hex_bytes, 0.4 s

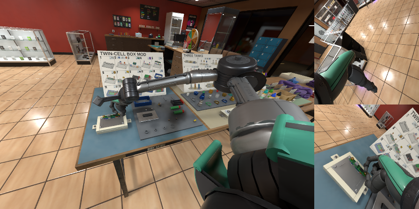R -157 363 397, -4 100 4, -61 -6 79, 0, tips 11 38 106, 25 53 108, 7 44 73, -10 41 65, -21 40 59. L -543 102 -3, 0 100 0, 95 0 -31, 96, tips 15 12 123, 21 -106 124, 4 -106 125, -13 -107 122, -28 -104 102. Base. Head -40 30. Camera 400, 5 58 81, 100 -9 0

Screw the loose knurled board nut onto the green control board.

800800800800800800FEC82A7EF7FD7DD81A807800800800800800800800800800800800800800800800000800800800800800800800800800800800800800800800800800800800800
